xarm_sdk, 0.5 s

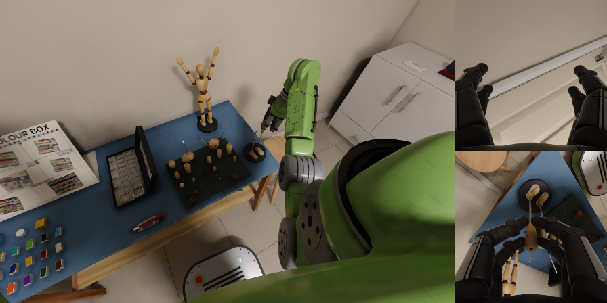R 512 -384 941, 14 20 -97, -78 62 2, 2, tips 18 -10 145, 18 8 144, -18 16 146, -18 -16 146. L 338 523 1671, 28 85 -45, -38 -34 -86, 125, tips 18 70 147, 18 -70 146, -18 -70 147, -18 70 147. Base. Head -23 56. Camera 99 -27 1512, 52 -22 -83, -39 -92 0
right.set_servo_cartesian([512.3, -384.4, 941.2, 179.1, 14.5, -128.8])
right.set_gripper_position(15)
right.move_thumb(18.4, -10.0, 144.7)
right.move_index(18.4, 8.2, 143.8)
right.move_middle(-18.4, 15.6, 146.2)
right.move_ring(-18.4, -16.4, 146.3)
left.set_servo_cartesian([337.7, 523.5, 1670.5, -117.8, 13.2, -24.9])
left.set_gripper_position(840)
left.move_thumb(18.3, 70.3, 146.8)
left.move_index(18.4, -70.3, 146.4)
left.move_middle(-18.4, -70.2, 146.9)
left.move_ring(-18.4, 70.1, 146.9)
base.move(0.0, 0.0, 0.0)
head.move(-22.7, 55.8)

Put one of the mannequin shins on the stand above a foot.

right.set_servo_cartesian([512.6, -384.0, 852.5, 179.2, 14.5, -128.8])
right.set_gripper_position(50)
right.move_thumb(18.4, -12.6, 145.6)
right.move_index(18.4, 11.9, 145.1)
right.move_middle(-18.4, 11.3, 145.2)
right.move_ring(-18.4, -11.1, 145.2)
left.set_servo_cartesian([338.0, 523.2, 1670.5, -117.9, 13.2, -24.9])
left.set_gripper_position(838)
left.move_middle(-18.4, -70.1, 147.0)
